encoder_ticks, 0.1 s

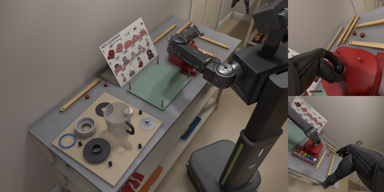R joints 146 52 -109 114 106 -72 41, 449 -155 1286, 0 0 -100, 94 35 0, 81, tips 13 -10 103, 18 89 104, 3 90 105, -11 90 102, -24 88 86. L joints 91 21 -108 79 57 -58 76, 642 67 960, 0 0 -100, -100 -4 0, 36, tips 12 -15 104, 20 -64 106, 5 -64 105, -8 -34 55, -18 -33 49. Torso joints 764. Base. Camera -582 884 2051, 62 -26 -74, -40 -92 -1
3704,2637,802,3345,3259,1233,2520,81,13,-10,103,18,89,104,3,90,105,-11,90,102,-24,88,86,3087,2289,817,2952,2692,1385,2915,36,12,-15,104,20,-64,106,5,-64,105,-8,-34,55,-18,-33,49,764,0,0,2048

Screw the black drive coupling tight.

3704,2637,802,3345,3259,1233,2520,81,13,-10,103,18,89,104,3,90,105,-11,90,102,-24,88,86,3087,2287,817,2950,2693,1383,2913,34,13,-17,104,20,-62,106,5,-61,105,-8,-34,56,-17,-33,49,764,0,0,2048
